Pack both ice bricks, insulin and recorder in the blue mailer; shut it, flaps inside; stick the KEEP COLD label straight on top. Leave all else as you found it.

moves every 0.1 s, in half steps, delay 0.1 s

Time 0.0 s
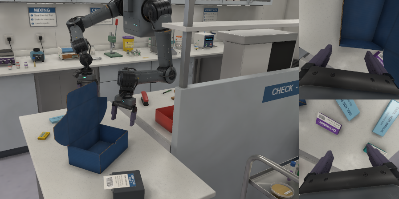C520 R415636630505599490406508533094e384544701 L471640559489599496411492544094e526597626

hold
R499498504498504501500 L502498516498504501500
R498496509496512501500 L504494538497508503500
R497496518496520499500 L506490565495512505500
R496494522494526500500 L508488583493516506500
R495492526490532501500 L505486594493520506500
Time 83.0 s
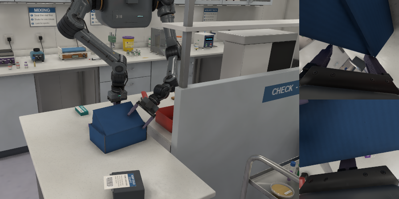C520 R459647599494600508418500443000e412528572 L486645571440557445578556472090e540578678

R512502488480500485500e472510504 L495506505495504495500
R505500491489500492500e480510505
hold
hold
hold
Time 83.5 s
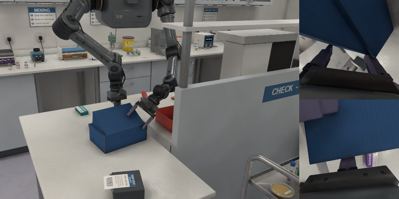C520 R461647596505600493418500443000e406529573 L486646571440557444579552468090e540578679

R501500496495498497500 L498506502497502494500
R501502494491494493500 L498506502493504491500
R500502498493494493500 L498508502490508487500
R498502500495498497500e481512507 L498510502488510486500
R496504503498498498500e479516509 L494510503486512486500
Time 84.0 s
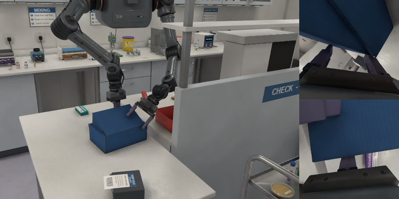C520 R461647596509599489420500440000e404530573 L485646571441557443581546463090e541579679

R495506507e483514508 L493512507488514486500
R495502507 L491514507488514484500
R497500507 L493514505488512484500
R499500504 L494512503488512484500
R498500502 L493512505488514486500
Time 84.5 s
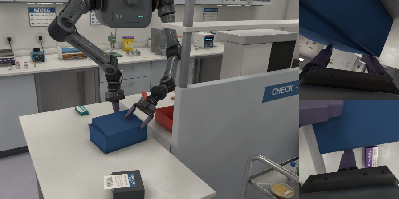C520 R459648598509599488420500440000e400532575 L484647571442557442581531449090e542578679

R498500502 L492510503488512488500
R497498505 L492510503490510489500
R488492518500500500500 L492510503490512487500
R480484527 L490512501488514488500
R476472532 L492508501493508491500
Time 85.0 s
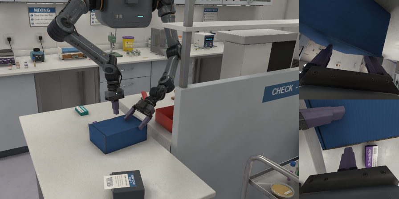C520 R458647599510599488420500440000e399532575 L482649572442557442577515438090e542577678

R476460532 L500506502
R476454532 L506496499
R478454529 L507480495500500498500
R483460525 L505458493
R488468518 L505448495
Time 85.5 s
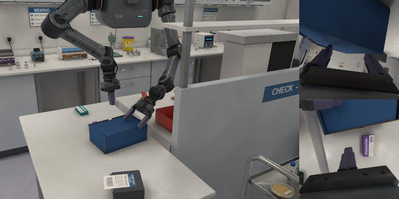C520 R452636608510599488420500440000e393528575 L481647571442557443575511435090e543577677

R493482511 L503454495
L501464496
L500480498
L500494500
hold
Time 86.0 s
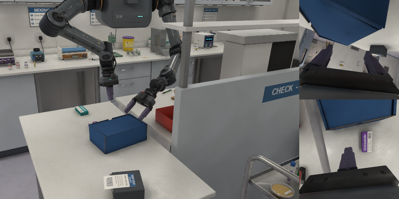C520 R450632610510599488420500440000e391527575 L482637570442558442575510435090e547577679

hold
R500494484499504494500
R501486467500510486500
R501480451501514478500
R504476441500516474500e405462530 L498500502
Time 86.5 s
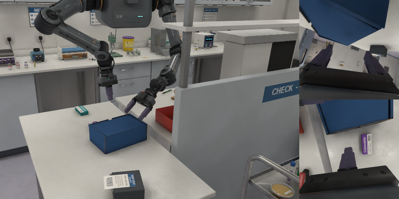C520 R450630606516598487417506444000e385525576 L482636570442557442575510435090e547577679

R503472435500518470500 L496500513504494497500
R505470433501520467500 L491498523509488493500
R503470433502520469500 L483498539513482490500
R504468431500518470500 L480496545514478488462
R504468431499518468500 L479496551516476488500e490514540
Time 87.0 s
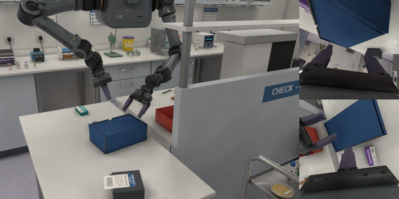C520 R451622587540590483414530460000e362516587 L480636577452565441582510444090e546579685

R502470431499520468500 L479494551518474487460
R502468431500520470500 L481494553518474485500
R502468431500518470524 L478496556518474485500
R500470431500518470500 L477496554518474487460
R500468431500520470532 L479494553516476488460
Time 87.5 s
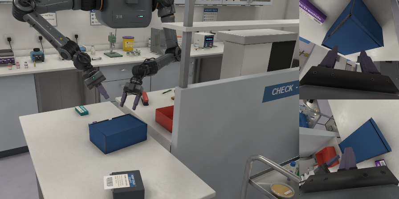C520 R452613568560575474420555475000e352513595 L474634592475580445594507467054e542583694

R502468431500520470500 L481494549514478488460
R500468431502518469500 L484496541514480488467
R500466429502518469500 L486496530511486490500
R500468429500520470500 L491498521507490493500
R501468433500520470500e512506488 L498500512504494497500
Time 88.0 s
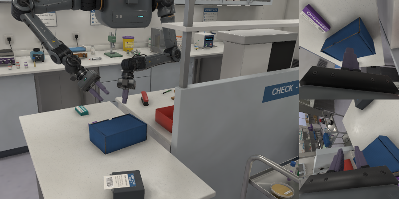C520 R452605550573558463434574488032e350513597 L469633603491587452599501484000e539583692

R498466432500520470500
R498466430500520470500
R498470432500518470500
R498466430500518470500
R496466430500520470500
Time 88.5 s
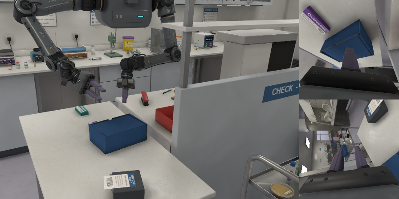C520 R452595529579534448460592499032e353516594 L469633604494588453599500487000e539583691

R496466430500520470500
R496470432500520470500
R497472438500518474500
R497474448501516478500
R496480458499512482500
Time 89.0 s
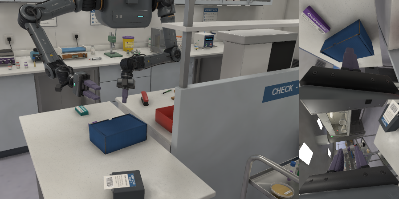C520 R451586511575513435487599504032e360522590 L469633604494588453599500487000e539583691

R496488472500508488500
R498492486
R499498496500502498500
hold
hold
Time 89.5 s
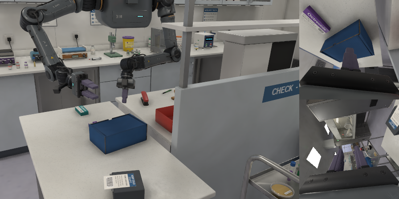C520 R450584505572507431495600505032e362525589 L469633604494588453599500487000e539583691

B501500500
B508496500
B522490500
B535484499
B544480499
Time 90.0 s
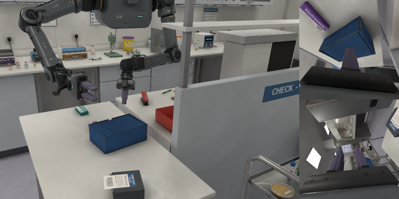C520 R451584499572507431495600505032e362525584 L469633598494588453599500487000e539583687

B546478499
B542480499
B532486500
B517493500
hold
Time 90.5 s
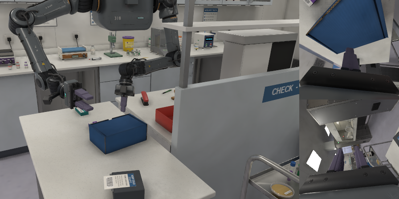C520 R451583474572507431495600504032e363525560 L470633573494588453599500487000e540583662

hold
hold
L502498498
hold
hold
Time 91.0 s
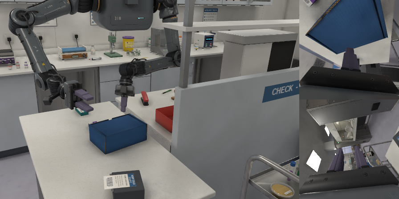C520 R451584475572507431495600505032e363525559 L470633574494588453599500486000e540583661

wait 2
R500502500
R500508500e500508500 L500498500e500506500
R500512500e500512500 Le500514500
R500516500e498516500 Le502518498
R500520500e498520500 Le502520498
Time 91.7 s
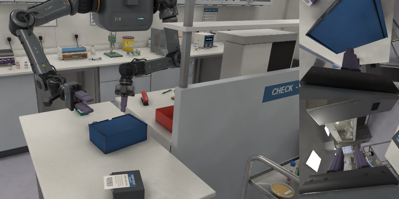C520 R451585475572507431495600505032e364527559 L470633574494588453599500486000e541584661

R500526500e500526500 Le500524498
R500528500e500528500 Le500528498
R500532500e500532500 Le499532496
R500534500e498536500 Le499536496
R500538500e498538500 Le497538496
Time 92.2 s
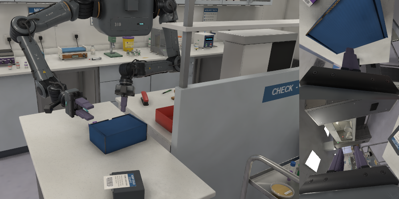C520 R451592475572507431495600505032e364534559 L470633574493588453599500486000e541591660

R500540500e500538500 Le497538494
R500540500e502540500 Le495538495
R500542500e502540500 Le495538493
R500544500e502542500 Le495538493
R500542500e502542500 Le495538493
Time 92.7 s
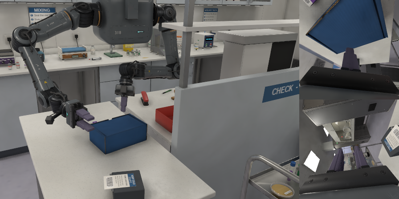C520 R451604475572507431495600505032e364545559 L470633574493588453599500486000e540602659

R500542500e500540500 Le493538493
R500540500e500540500 Le493538491
R500538500e500538500 Le490538489
R500536500e498538500 Le490538489
R498534498e496536501 Le490538489
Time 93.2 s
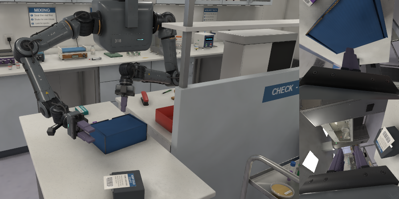C520 R451616475572507431495600505032e364557559 L470633574493588453599500486000e538613657

R498530500e496534501 Le490538489
R500526500e496530501 Le490532489
R500524500e498524500 Le493524491
R502520500e500518500 L500502500e495518493
R502514500e500514500 Le495514495
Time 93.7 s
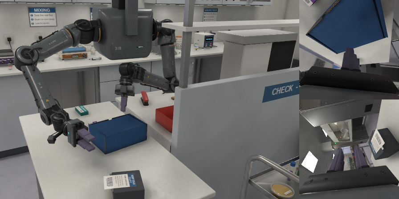C520 R451624475572507430495600505032e363565559 L470633574493588453599500486000e535622654

R500510500
R500506500
hold
hold
hold
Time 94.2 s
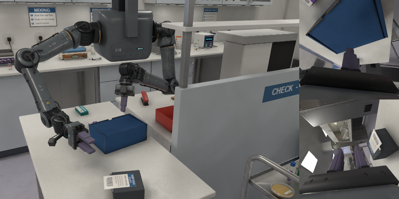C520 R451626475572507431495600505032e364568559 L470633574494588453599500486000e535624653

R504522497
R509548495
R517568491
R518580487
R522586485
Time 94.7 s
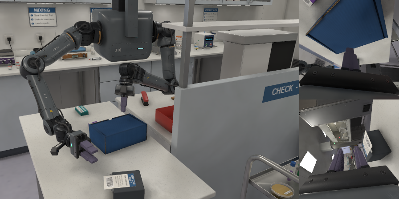C520 R453635473572507431495600505032e369574557 L470633574494588453599500486000e535624653

R526584482
R533566475
R536542468
R532520467
R525510474
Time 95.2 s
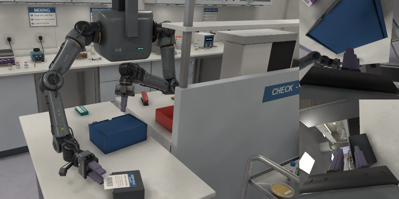C520 R462655466572507431495600505032e389592558 L470633574494588453599500486000e535624653

R512504486
hold
hold
R500500498500500500468
hold
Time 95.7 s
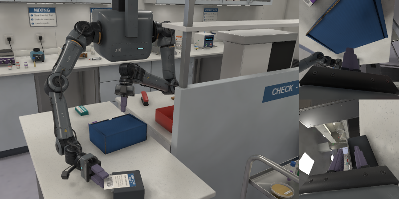C520 R464656464572507431495600505032e394595558 L470633574494588453599500486000e535624653

hold
hold
hold
hold
hold
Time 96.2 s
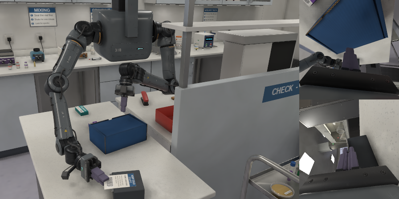C520 R465656464572507431495600505005e395595558 L470633574494588453599500486000e535624653

hold
hold
hold
R492492499 L500500498
R481480497 L500500498500498500500
R473468496e463464485
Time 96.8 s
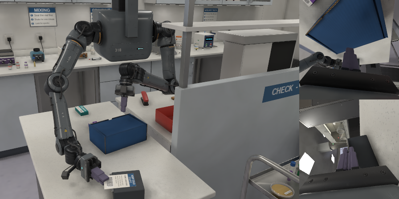C520 R465655464572507431495600505004e394594557 L470633574494588453599500486000e535624653

R475458498 L498500498
R483446496
R490436499
R492426511500498502500
R494422531
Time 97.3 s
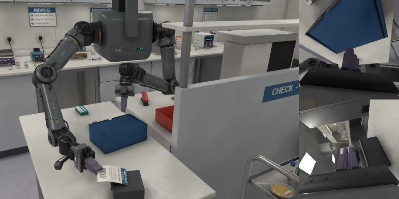C520 R459642463571507430495600505004e382582554 L470633573494588453599500487000e535624653

R497448565501494504500
R498484595501490504500e444460520
R496500608499490504500e453472523
R496500608499490506500e453476527
R494498608501488506500e456476529 L500500500
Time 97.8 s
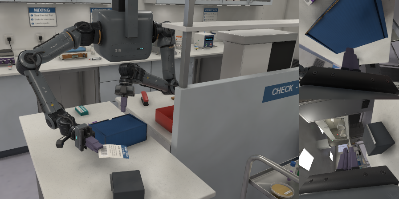C520 R458631479574510434491599505004e365569558 L470633573494588453599500487000e535624653

R494498610501488506500
R496496610501488506500
R496496608503486508500
R494492608503486508500
R494492608503486508500
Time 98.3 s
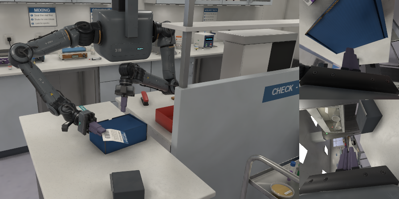C520 R456630510580516441484599505004e353562567 L470633574494588453599500487000e535624653

R494494610505484507500
R494494610505482505500
R494496610507482507500
R494496608509482509500
R494500600509480509500
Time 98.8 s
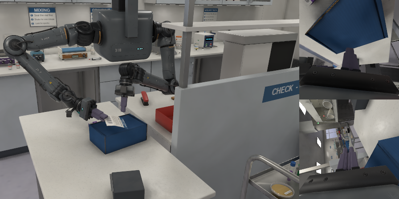C520 R454627543586525456475597507004e343555577 L470633574494588453599500487000e535624653

R495504590509482507500
R494506570509486505500
R495508547507488505500
R497506523
R501502506
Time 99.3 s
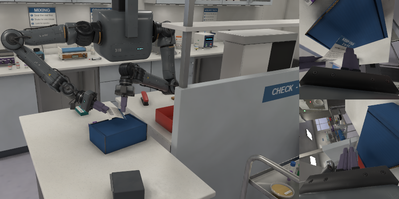C520 R452628565589534471468594510004e339549584 L470633574494588453599500487000e535624653

hold
hold
R498520498 L498514500
R498540498 L498528498
R498546498 L500532498
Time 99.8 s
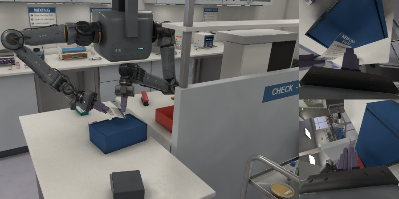C520 R452630565590534472467594510004e339550583 L470634573494588453599500487000e535624653

R495544497 L498530498500502500500
R491540495 L496530499
R489536494 L498528498
R491532491 L500516500
R493526493 L500506500
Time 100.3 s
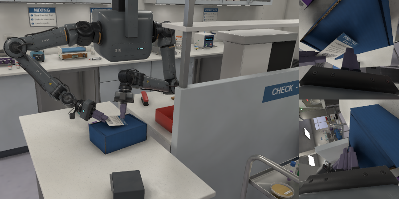C520 R450642564590534472467594510004e343557578 L469642573494588453599500487000e537624655

R495516497
hold
hold
hold
L496510499
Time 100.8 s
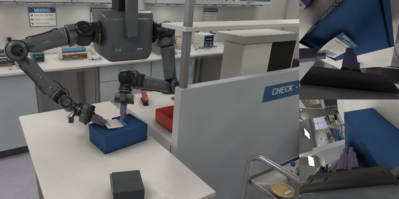C520 R449645563590534472467594510004e345559576 L469643573494588453599500487000e537624655

L492522499
L492522499
L494518499
L497514496
L500512498
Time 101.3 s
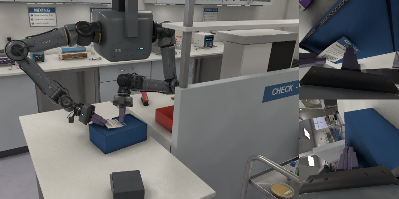C520 R449645563590534472467594510004e345559576 L468648573494588453599500487000e537624655

L500510500502500500500
L500512502
hold
L500512502
hold
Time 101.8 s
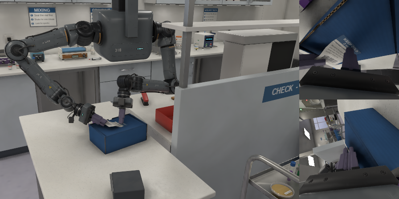C520 R449645563590534472467594510004e345559576 L468649572494588453599500487000e537624655

hold
R498500500502500500512
hold
hold
hold
hold
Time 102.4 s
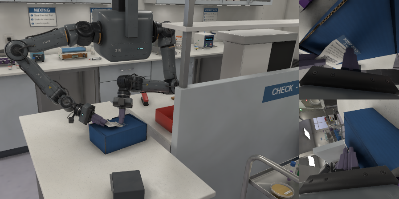C520 R449645563590534472468594511004e345559576 L468649572494588453599500487000e537624655

hold
hold
hold
R489498494
R478498485
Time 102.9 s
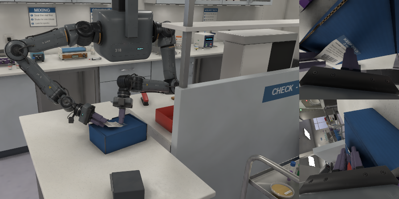C520 R449645563590534472468594511016e345559577 L468649572494588453599500487000e537624655

R473498482
R471496482
R466484489
R457472496500500500508
R448454504
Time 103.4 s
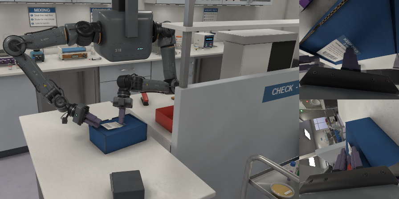C520 R442643559590534472468594511016e341554580 L468649572494588453599500487000e537624655

R444440506500500500518e463430568 L498510500500500500500
R449434509e471430575 L491498495498500500500
R457436510500500500524 L480488489496500501500
R465450509 L471488480494500501500
R477466505 L471500480492500501500
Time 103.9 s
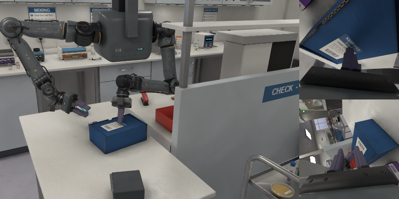C520 R429629561589534472467594511032e333535598 L466648572494588452599500487000e536624653

R490482503 L482512486
L493518495
L498512500
L498508500500500500500
L491498495498500500500
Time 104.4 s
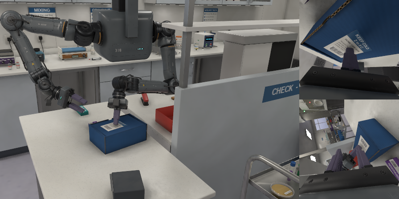C520 R425623561589535472467594511040e333530603 L461649568493586449599500487000e536622649

L482488488494500501500
L477490481492500503500
L477500479492500501500
L484512488
L493516495
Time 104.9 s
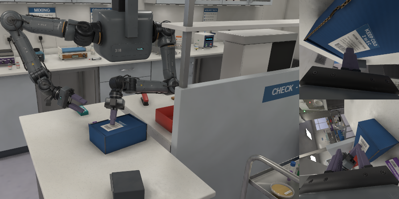C520 R425623562590534472467594511040e333530603 L457648564493583444599500487000e535620643

L498512502
L498510500
L489498496498502500500
L480488489496502501500
L475488481492500503500
